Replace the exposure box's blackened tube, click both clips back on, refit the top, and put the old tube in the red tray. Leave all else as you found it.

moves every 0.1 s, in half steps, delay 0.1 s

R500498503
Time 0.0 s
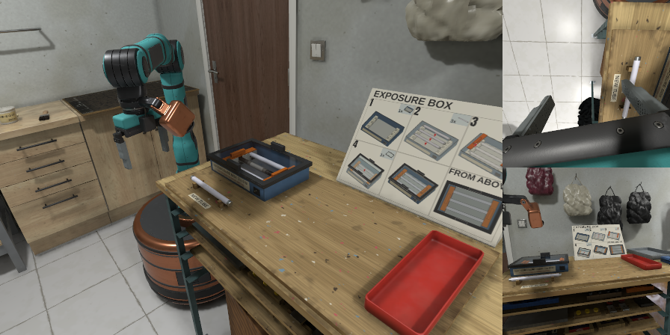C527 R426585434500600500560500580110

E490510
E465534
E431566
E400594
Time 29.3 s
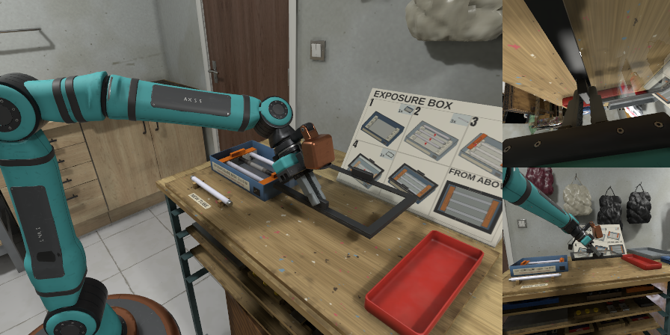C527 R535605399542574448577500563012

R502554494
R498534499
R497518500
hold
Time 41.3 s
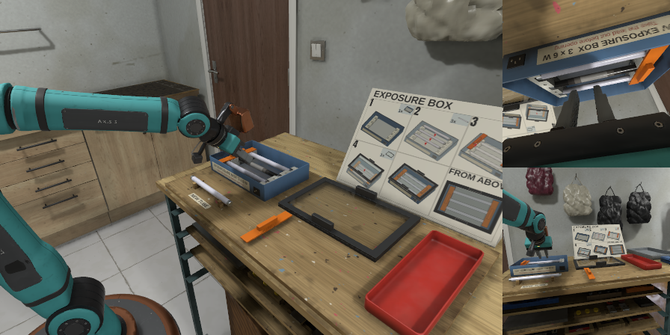C527 R490601464553573542438501578025

R467498637
R469498626
R475498602
R481498575
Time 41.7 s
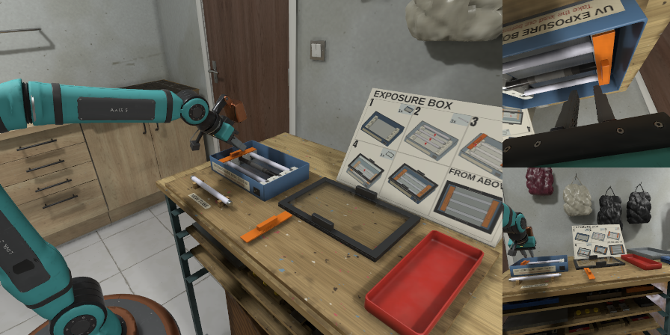C527 R484601489553573542438500578025

R488498544
hold
hold
R498498499500500500500
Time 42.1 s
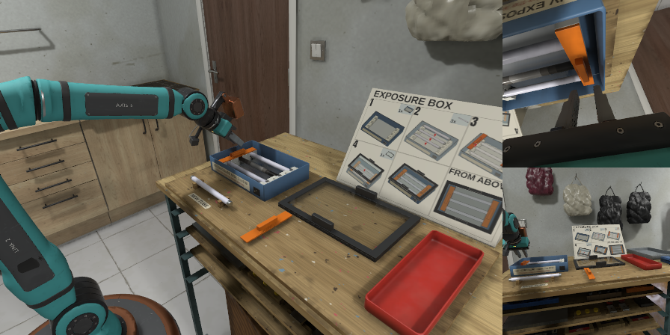C527 R483601494553573542438500578025

R498498499
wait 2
R498514499
R497530500
R497538500
R497536500500498500500
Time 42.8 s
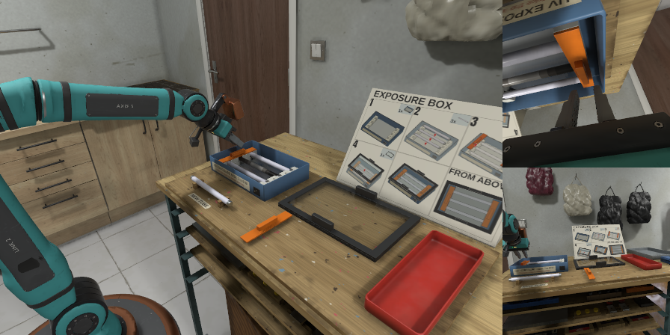C527 R483603494553573542438500578025

R498526499
R498520499
R498512499
hold
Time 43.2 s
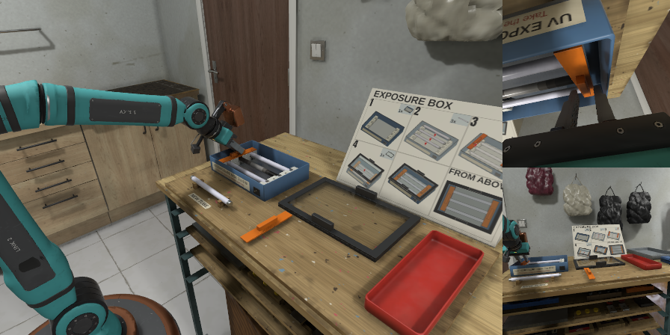C527 R483609495553573543437500578025

hold
hold
R498498499500500500475
hold
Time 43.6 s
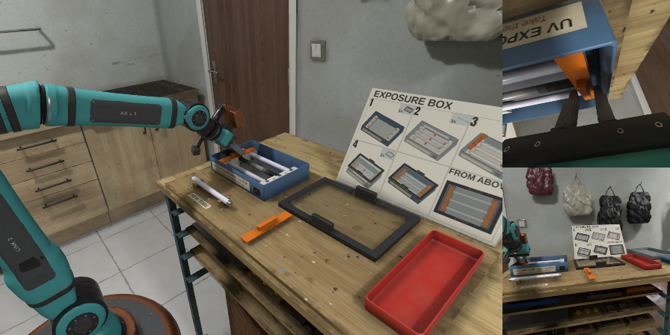C527 R483610495553573543437500578024

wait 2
R498496499
hold
R498492499
R498488499
R498484499
R497484497
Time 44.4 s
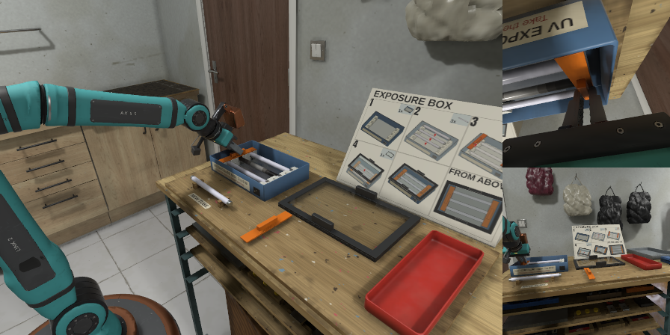C527 R483609495553573543437500578011

R498488499
R498490499
hold
hold
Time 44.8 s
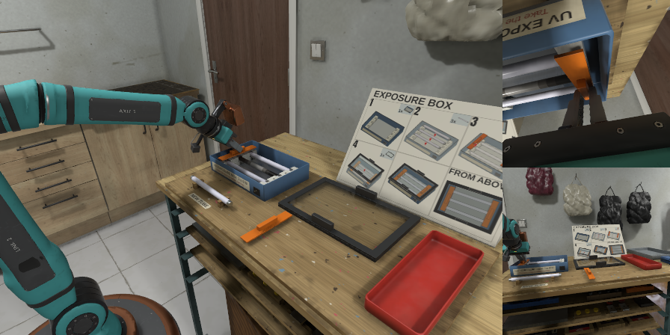C527 R483607495553574543437500578011

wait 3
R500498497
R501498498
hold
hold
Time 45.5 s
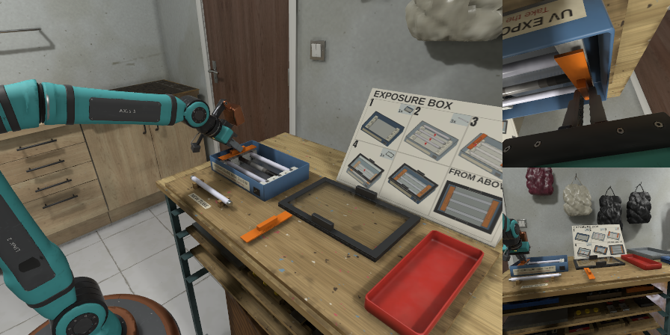C527 R483607495553574543437500578011

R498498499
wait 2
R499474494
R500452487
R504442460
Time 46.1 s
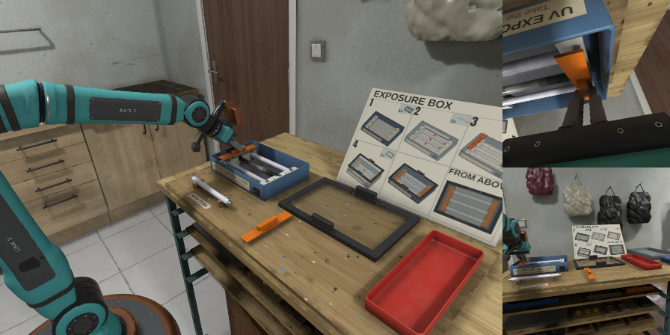C527 R483605494553574543437500578011

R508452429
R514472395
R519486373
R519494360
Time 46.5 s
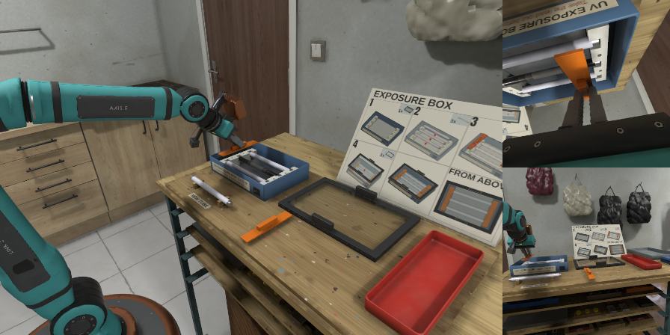C527 R485599483553573543437500577011

R520498356
R520498356
R521500354
R521500354
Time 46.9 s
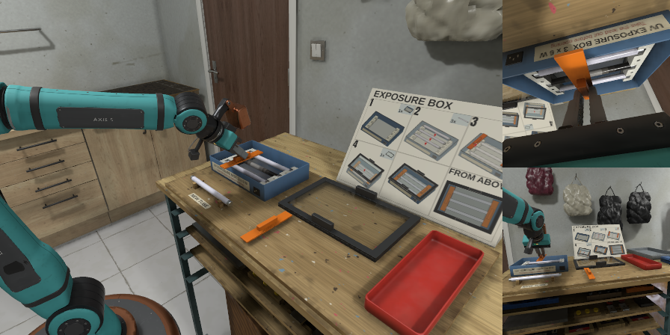C527 R489599456552573543437500577011

R521498354
R521498354499502502500
R523500356
R522510360
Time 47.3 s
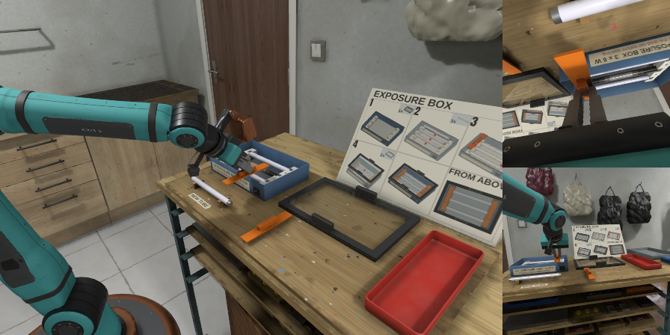C527 R492598436552573543437499577011

R521526367
R515552393
R511574421
R505580455
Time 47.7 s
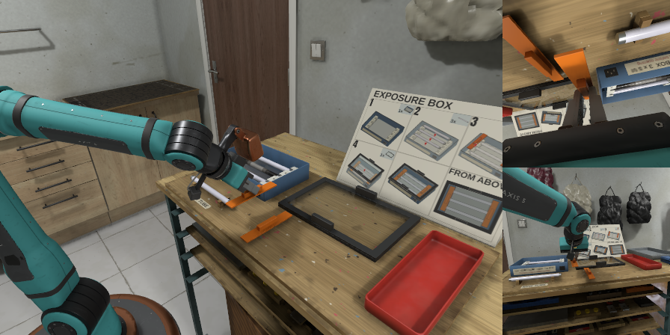C527 R496605414552573543437500578011

R502574478
R499552492
R497534497
R496518499
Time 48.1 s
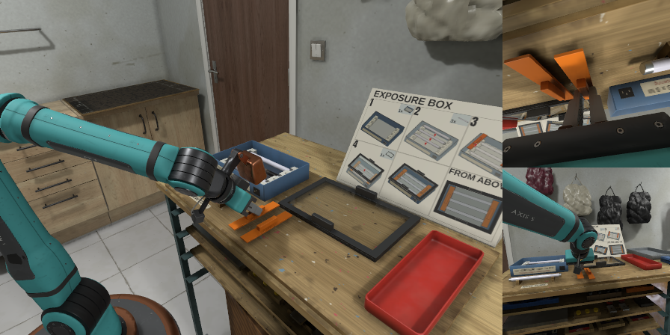C527 R496615412552574543437500578011

hold
hold
hold
R498504499502498501511
hold
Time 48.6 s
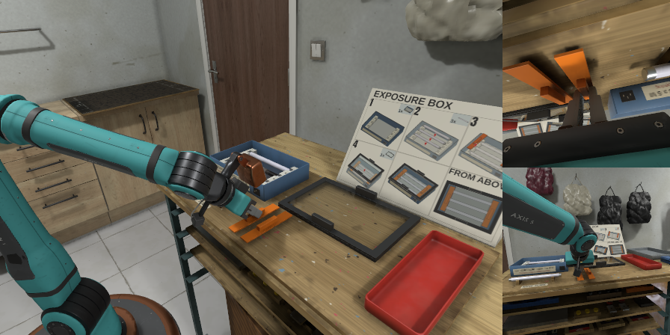C527 R496616412553573543437500578011

hold
R498500499499500502500
R498490499499504502500
R500470500500508500500
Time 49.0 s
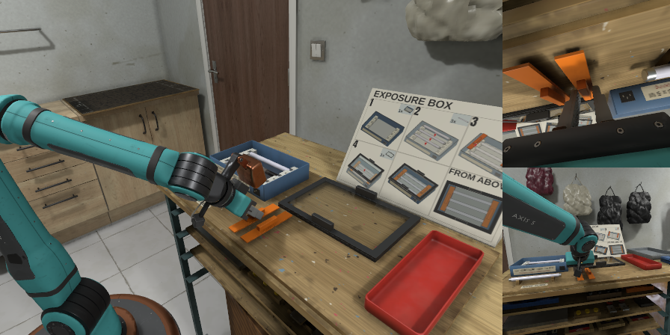C527 R496617412552573543437499577021

R502450501503518500500
R501438506504528501500
R502440511506538502500
R502446521508544503500
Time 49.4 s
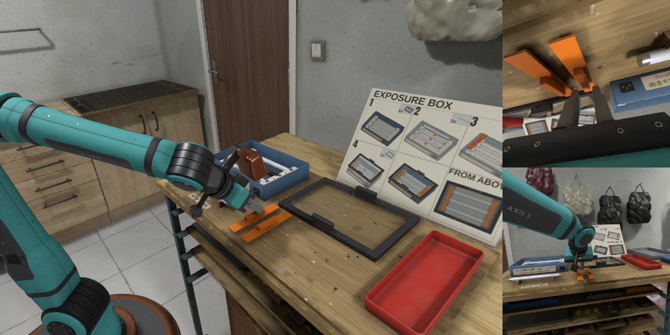C527 R497611412555573539443498582022

R502456532507546504507
R503464542507548504500
R503472554507548503500
R504478565508548501500
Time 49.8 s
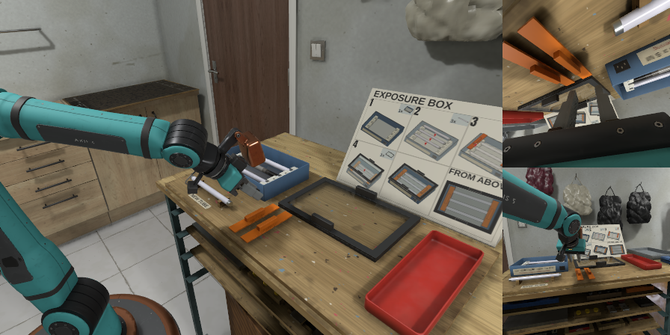C527 R497603418563574525470493595029

R505484572508546500500
R502490576508546500500
R503494575508546501500
R502496574508548503500
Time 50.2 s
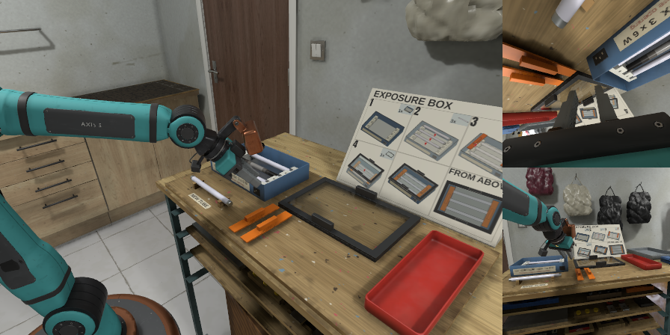C527 R498601430567574511496489599029

R501496574508548502500
R500496576508548502500
R500498577508548501500
R501498575509548502500
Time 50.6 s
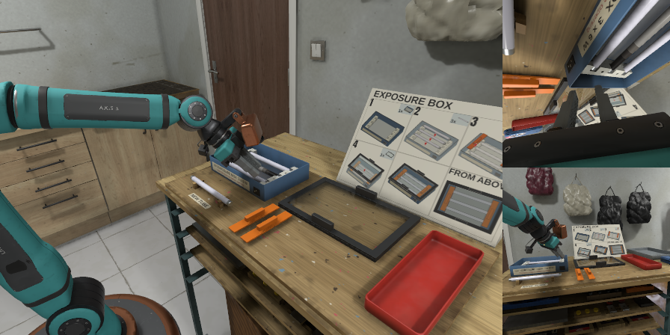C527 R498601441567575497520486597029

R500498577509548502500
R499498577508546504500
R498500577508546503500
R499498577506546503500
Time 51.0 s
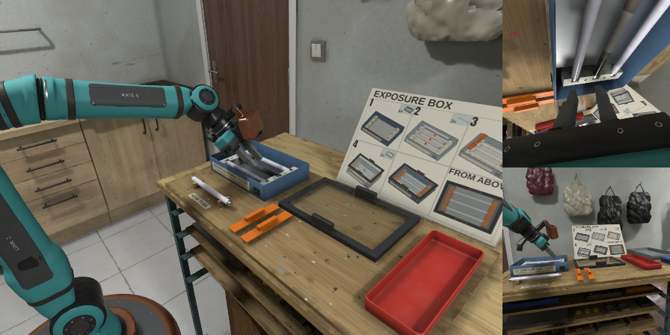C527 R499601454563576483545482587029

R498500574507546503500
R498498570507544503500
R498500561507538502500
R497498547504528502500
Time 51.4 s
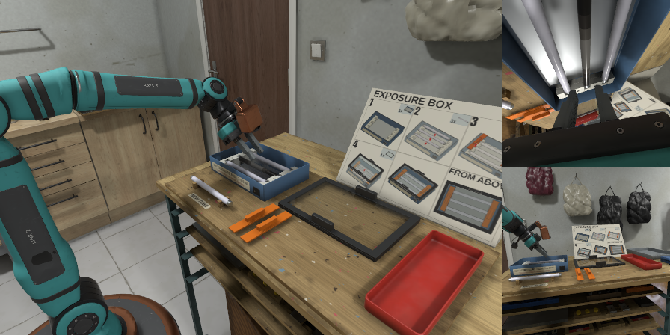C527 R499601466555578470567480572029

R496498530503518503500
hold
hold
hold
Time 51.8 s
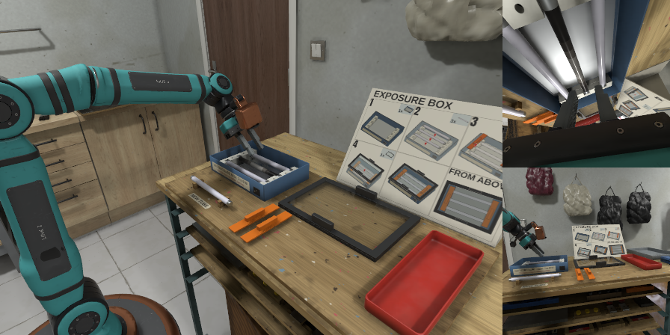C527 R498601473550579465576479562029

hold
R498524499
R498548499
R498568499
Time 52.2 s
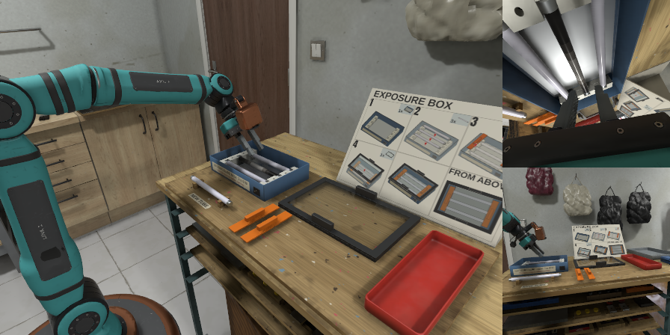C527 R498603473550579465576480562029

R498568499
R496554499
R496536499
R496518499
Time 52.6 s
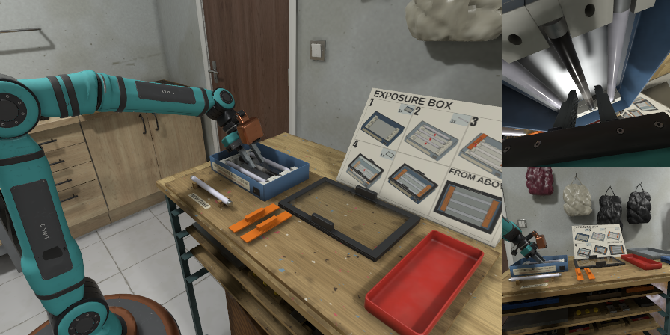C527 R499614473550579465576480562029

hold
hold
R498498499
R498498499501500498471
hold
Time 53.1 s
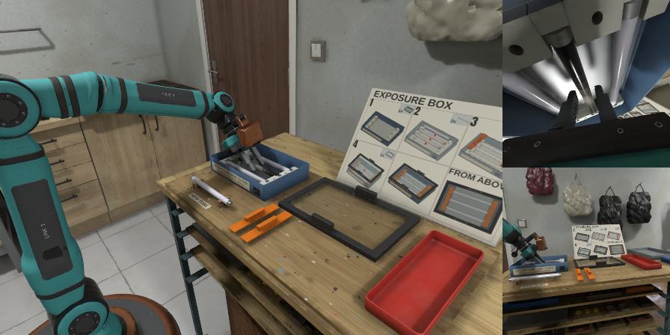C527 R498616473550579465576480562029

hold
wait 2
R498496499
R498492499
R498486499
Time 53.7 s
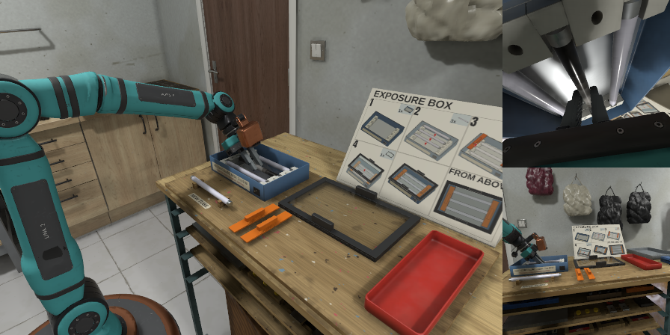C527 R499616473550579465576479562015

R497478500
R497472500
R497470500
R498472499
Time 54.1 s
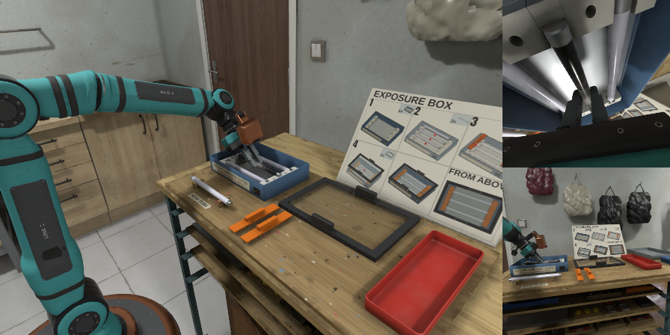C527 R498613473550579465576479562015

R498478499
hold
hold
hold
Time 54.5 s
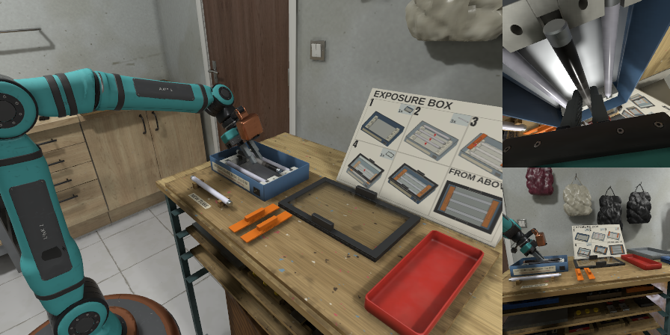C527 R499610473550579465576479562015

hold
R498472499498498499500
R502450494497494500500
R515438476497484500500
R530446452497474500500
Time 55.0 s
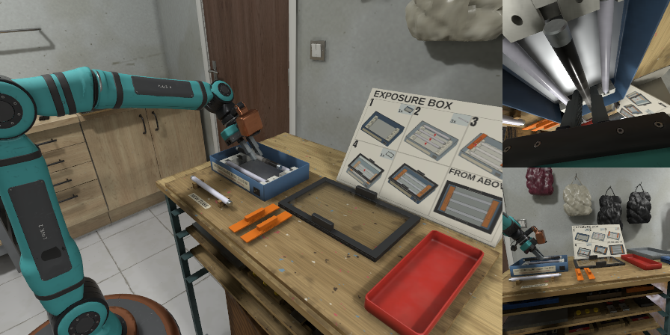C527 R499605472551579466575479563015

R549466423496466502500
R562480402494462500500
R571492389494460500500
R575496384494460500500
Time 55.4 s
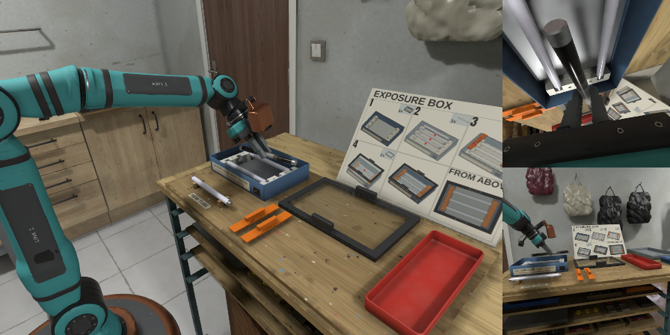C527 R507600460555579474562482577015

R575496381494460499500
R577496381493460497500
R576496381492458498500
R574496381493458499500
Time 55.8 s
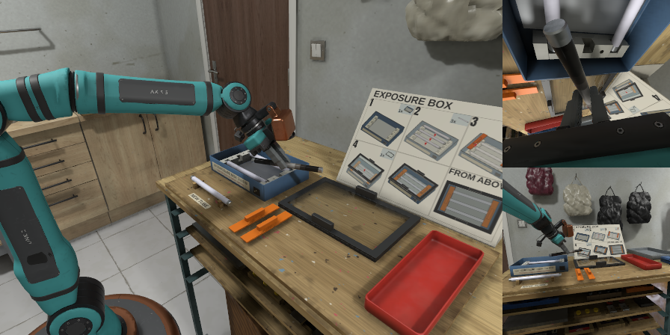C527 R520600441560579485542485589015

R575496380494458501500
R574496380494460500500
R575496380494460500500
R574498383494460499500
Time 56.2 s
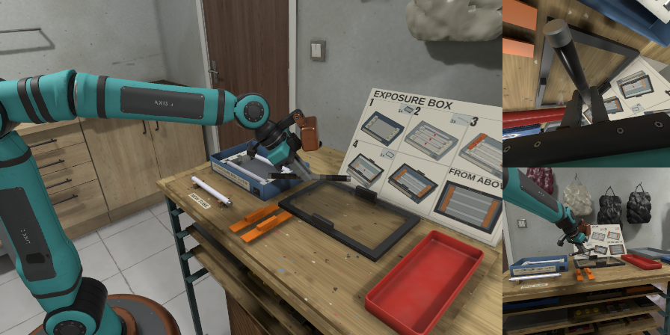C527 R533600422562579497520488597015

R573498382494460499500
R573496381494458499500
R574496382494458498500
R573496382494458500500
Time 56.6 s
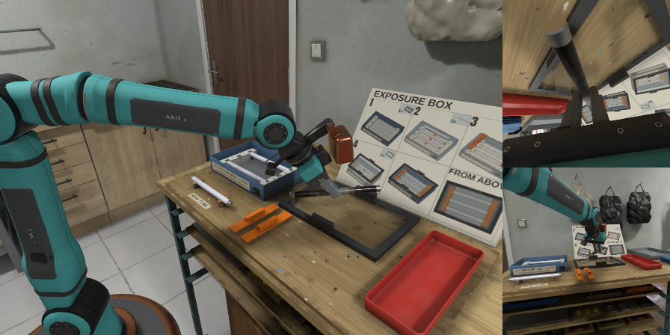C527 R546600403561579509496492600015

R572496383494460500500
R572498382494460499500
R571498381494460499500
R571498382494458500500
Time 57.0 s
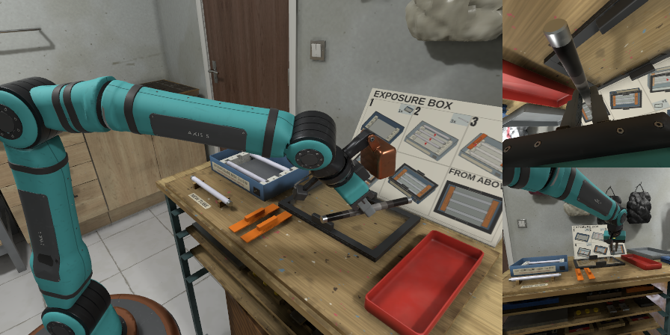C527 R558600383557580520473495596015

R570498382494458500500
R569500385494458500500
R561510394494460499500
R552520410496464500500
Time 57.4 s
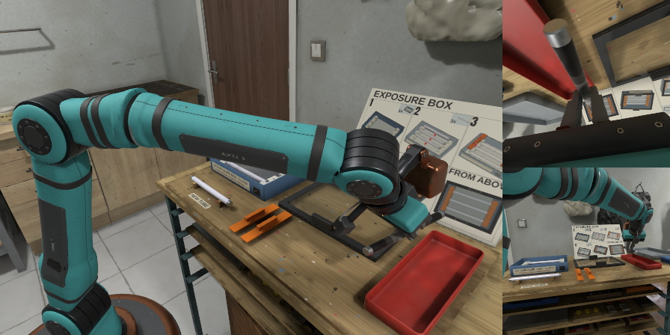C527 R570600364551581530451498587015

R536530437496470500500
R519534465497478501500
R506524485497486500500
R499512494
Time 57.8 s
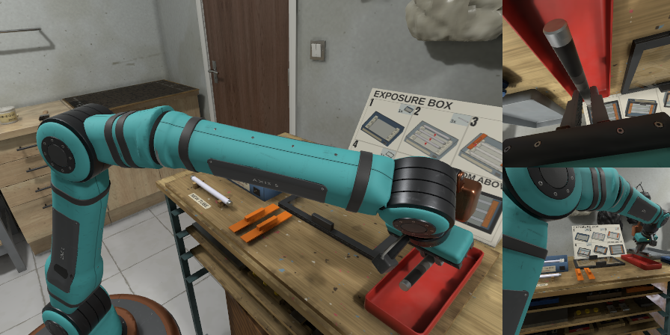C527 R576606354544582537436500577015

hold
hold
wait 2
R499520502501502498500
R500542503504502495500
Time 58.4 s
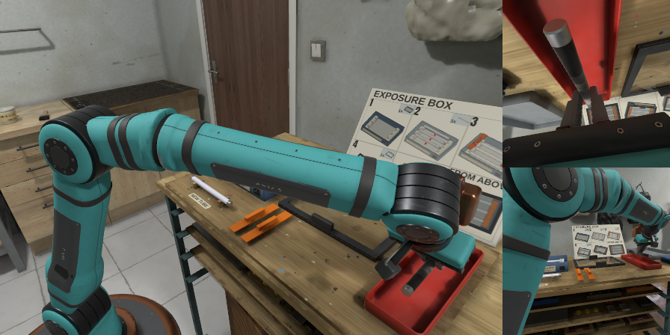C527 R576607354544582537436500577015

R502558504
R499556502
R497542500
R497530500
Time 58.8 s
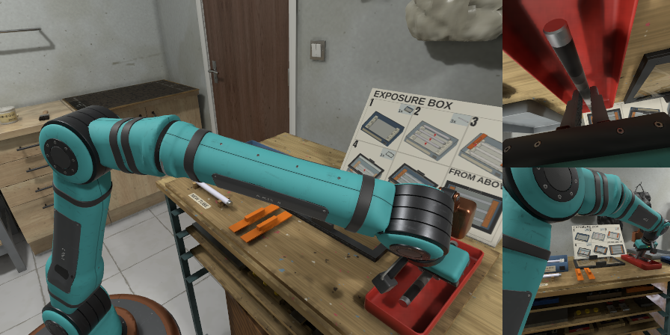C527 R577615354546581538436500577015

R498514499
hold
hold
hold
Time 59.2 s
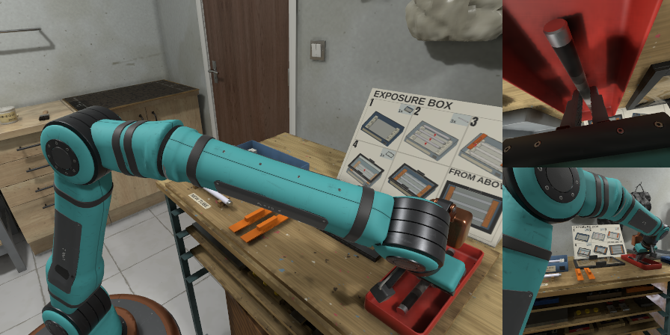C527 R577619355546581538436500577015

R497498500500500500511
hold
hold
hold
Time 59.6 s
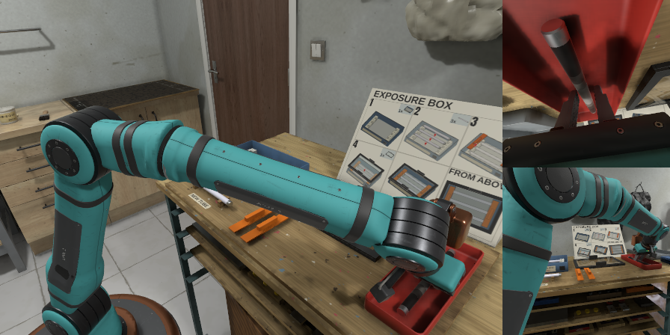C527 R577619355546581537436500577026

R497492497
R497468497500504500500
R494440501503508500500
R483416512503520500500
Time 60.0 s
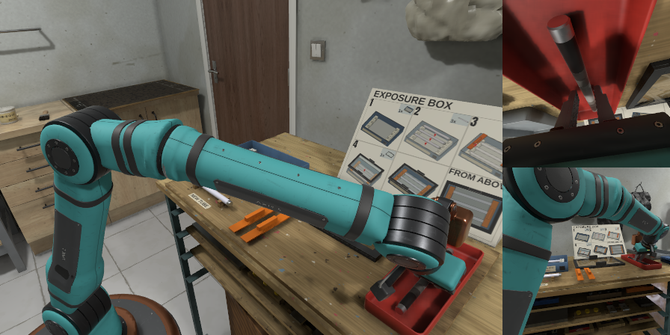C527 R577615355546581537438500578026

R466406524506532499500
R441420545506542499500
R418442563506544499503
R401468576505542499500
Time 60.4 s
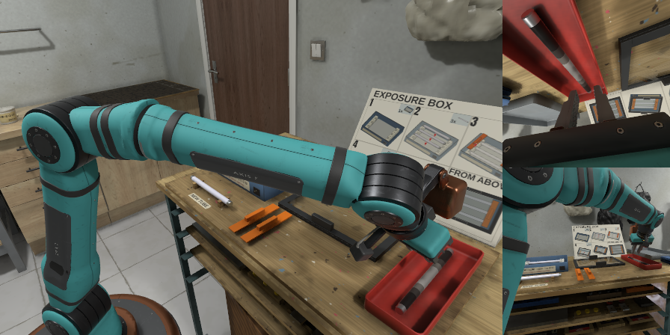C527 R571603359552580531452498588026

R393484582505540498500
R392492584507540499500
R390496583506540500500
R391496584506540500500
